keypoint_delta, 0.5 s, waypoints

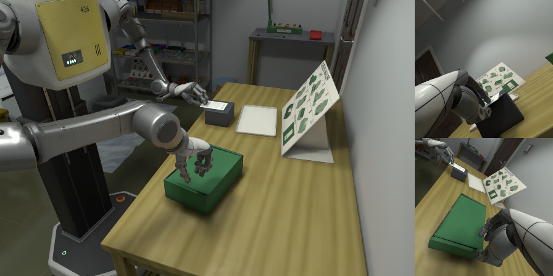R -40 499 600, 0 100 0, 72 0 69, 27, tips 15 29 134, 26 72 135, 6 73 135, -11 44 71. L -22 563 1198, 74 62 -25, -59 79 20, 7, tips 16 -37 134, 26 -60 135, 7 -61 136, -11 -44 71. Base. Camera 1403, 0 54 84, 100 0 0

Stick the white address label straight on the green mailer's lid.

R500500500497500497503500503t500500500i500501500m500500500r500500500 L500501500504494499496505501t501494500i499503500m500500499 B500500500
